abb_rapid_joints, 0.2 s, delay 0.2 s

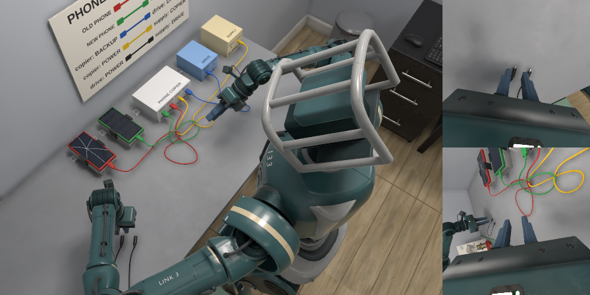R joints 53 61 -62 132 72 -51 73, 398 -97 159, 33 64 -69, 1 -74 -68, 24. L joints 95 69 -115 110 85 -71 -10, 401 337 56, -1 0 -100, -79 -61 1, 23. Torso joints 436. Base. Camera -4 475 1122, 27 -44 -85, -80 -60 5
T_ROB_R: MoveAbsJ [53.4,61.4,-62.1,131.9,71.6,-51.0,73.4], vmax, fine, tool0;
T_ROB_R: g_MoveTo 23.5;
T_ROB_L: MoveAbsJ [95.2,68.8,-114.6,110.4,85.0,-71.2,-10.1], vmax, fine, tool0;
T_ROB_L: g_MoveTo 22.5;
Set_torso [435.7];
Set_base [0.0,0.0,0.0];

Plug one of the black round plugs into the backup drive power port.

T_ROB_R: MoveAbsJ [52.2,60.6,-61.9,133.7,69.5,-49.5,76.5], vmax, fine, tool0;
